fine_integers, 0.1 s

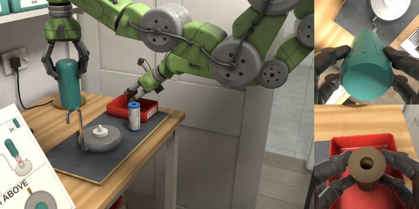R 604 -152 93, 75 -6 -66, -6 -100 2, 27, tips 19 -21 146, 18 22 146, -18 23 146, -18 -23 146. L 593 212 297, 0 0 -100, -79 -61 0, 38, tips 18 27 146, 18 -27 146, -18 -28 146, -18 28 146. Base. Camera 0 884 592, 40 -82 -41, -90 -44 1
60356,-15183,9335,28173,-726,12765,2657,1876,-2089,14556,1842,2168,14580,-1842,2339,14611,-1842,-2320,14574,59342,21179,29674,28172,-13874,-23,3772,1846,2681,14564,1842,-2691,14575,-1842,-2765,14583,-1842,2764,14581,0,0,0

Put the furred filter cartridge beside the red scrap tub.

60331,-15179,9269,28175,-720,12754,2966,1900,-2286,14572,1842,2373,14635,-1842,2539,14646,-1842,-2498,14616,59353,21151,29711,28176,-13876,-25,2297,1743,-327,13353,2142,1608,12375,-1542,1634,12286,-1542,-1539,12384,1,2,1
